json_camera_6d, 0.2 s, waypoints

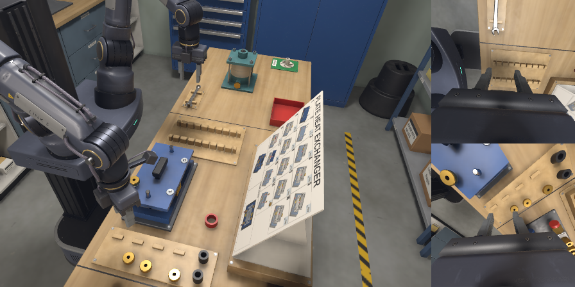R -219 170 716, -4 74 67, 68 52 -53, 42. L -91 -237 1075, -4 74 67, 97 19 -15, 50. Base. Camera 756, 4 -74 -67
{"right": {"position": [-0.219, 0.170, 0.716], "rotation": [0.735, -0.430, 0.524, 0.676, 0.516, -0.525], "gripper": 0.042}, "left": {"position": [-0.091, -0.237, 1.075], "rotation": [0.239, -0.648, 0.723, 0.970, 0.188, -0.152], "gripper": 0.050}, "base": [0.000, 0.000, 0.000]}

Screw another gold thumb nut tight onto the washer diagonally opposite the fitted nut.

{"right": {"position": [-0.217, 0.191, 0.697], "rotation": [0.938, -0.199, 0.283, 0.343, 0.644, -0.683], "gripper": 0.042}, "left": {"position": [-0.091, -0.237, 1.075], "rotation": [0.239, -0.649, 0.723, 0.970, 0.187, -0.152], "gripper": 0.050}, "base": [0.000, 0.000, 0.000]}
